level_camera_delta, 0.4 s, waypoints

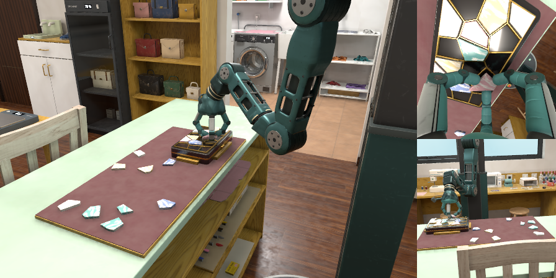R 11 440 1030, 0 100 0, 86 0 -50, 26, tips 0 -22 136, 19 11 136, -17 10 136. Base. Camera 506, 0 40 92, 100 0 0

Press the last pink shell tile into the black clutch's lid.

R500512501499497501485t500501500i499499500m501499500 B500500500
